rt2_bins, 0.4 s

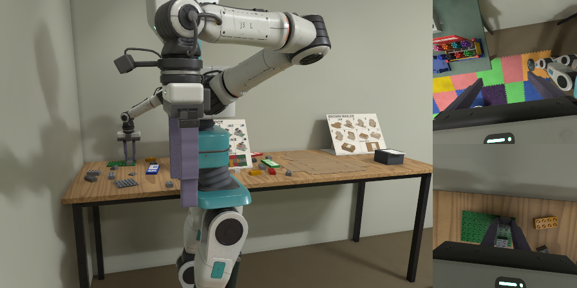R 309 -760 809, -1 -14 -99, -100 7 0, 33. L 186 597 1091, 0 0 -100, 0 -100 0, 128. Base. Camera 253 1077 1257, -25 -95 -20, -97 25 1

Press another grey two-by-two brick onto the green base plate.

0 128 129 139 128 128 128 168 128 128 128 128 128 128 0 128 128 128
